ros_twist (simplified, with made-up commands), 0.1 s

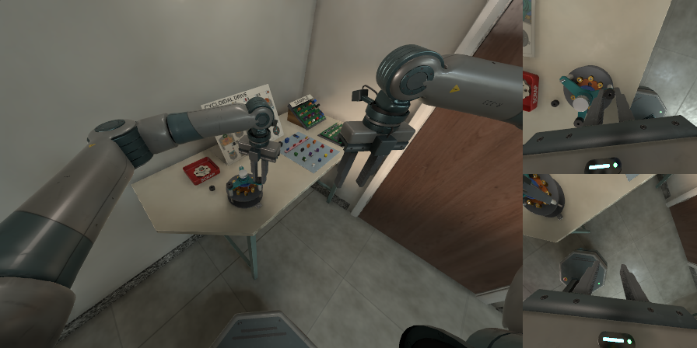R 438 -264 1008, 0 0 -100, 0 -100 0, 50. L 594 -31 874, 0 0 -100, -46 -89 0, 24. Base. Camera 137 -7 1349, 71 -5 -70, -7 -100 0

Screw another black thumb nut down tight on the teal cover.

right_twist: {linear: {x: 0.000, y: 0.000, z: 0.000}, angular: {x: 0.00, y: 0.00, z: 0.00}}
right_gripper: {position: 0.050}
left_twist: {linear: {x: 0.000, y: 0.000, z: 0.000}, angular: {x: 0.00, y: 0.00, z: -2.13}}
left_gripper: {position: 0.000}
cmd_vel: {linear: {x: 0.000, y: 0.000}, angular: {z: 0.00}}
